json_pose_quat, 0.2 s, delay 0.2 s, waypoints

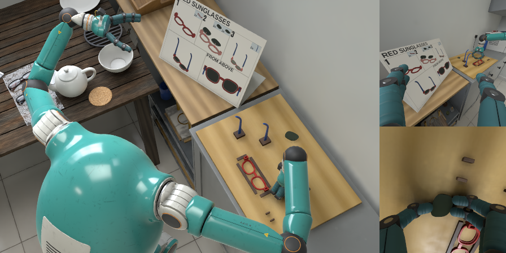R 391 -453 814, 0 -1 -100, -97 25 0, 31, tips 0 -26 129, 12 24 130, -12 20 131. L 541 274 1068, 38 -90 -20, -93 -37 -5, 126, tips 0 75 145, 12 -74 147, -12 -74 147. Base. Camera -317 -563 2322, 43 30 -85, 53 -85 -3
{"right": {"position": [0.391, -0.453, 0.814], "rotation": [0.002, 0.613, -0.790, 0.003], "gripper": 0.031, "thumb": [0.000, -0.026, 0.129], "index": [0.012, 0.024, 0.130], "middle": [-0.012, 0.020, 0.131]}, "left": {"position": [0.541, 0.274, 1.068], "rotation": [0.338, 0.635, -0.446, 0.533], "gripper": 0.126, "thumb": [0.000, 0.075, 0.145], "index": [0.012, -0.074, 0.147], "middle": [-0.012, -0.074, 0.147]}, "base": [0.000, 0.000, 0.000]}

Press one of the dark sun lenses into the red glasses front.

{"right": {"position": [0.391, -0.450, 0.827], "rotation": [0.002, 0.613, -0.790, 0.002], "gripper": 0.017, "thumb": [0.000, -0.022, 0.128], "index": [0.012, 0.023, 0.129], "middle": [-0.012, 0.017, 0.130]}, "base": [0.000, 0.000, 0.001]}
